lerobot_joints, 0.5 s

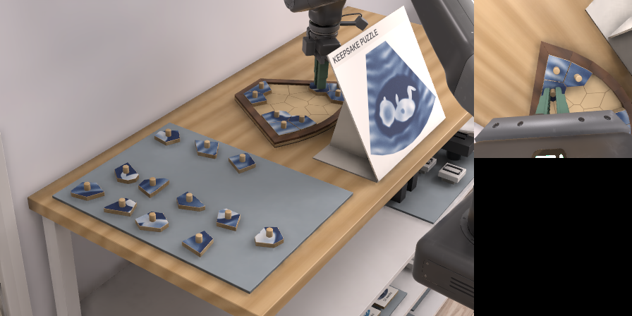R joints 21 67 50 0 62 -76, 669 -306 32, 0 0 -100, -81 58 -1, 11. Torso joints 456. Base. Camera -273 1090 874, 55 -64 -53, -76 -65 1
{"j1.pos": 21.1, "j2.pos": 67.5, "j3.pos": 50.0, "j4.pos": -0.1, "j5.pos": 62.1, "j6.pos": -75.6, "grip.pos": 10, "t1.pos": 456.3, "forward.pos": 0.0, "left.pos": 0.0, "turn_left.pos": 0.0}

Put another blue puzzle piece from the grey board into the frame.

{"j1.pos": 21.2, "j2.pos": 67.6, "j3.pos": 50.0, "j4.pos": -0.1, "j5.pos": 62.1, "j6.pos": -75.7, "grip.pos": 21, "t1.pos": 456.3, "forward.pos": 0.0, "left.pos": -0.1, "turn_left.pos": 0.0}
